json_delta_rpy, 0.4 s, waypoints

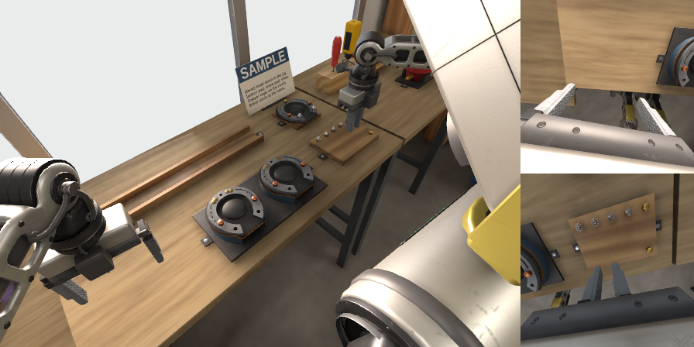R 464 -304 102, 0 0 -100, 8 -100 0, 19. L 361 343 167, 0 0 -100, -3 -100 0, 110. Base. Camera 62 246 582, 60 -35 -72, -56 -83 -6

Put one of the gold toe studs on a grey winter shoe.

{"right": {"position": {"x": 1.9, "y": -89.0, "z": -11.6}, "rotation": {"roll": -0.3, "pitch": 0.2, "yaw": -1.3}}, "left": {"position": {"x": 0.1, "y": 0.0, "z": -0.1}}}
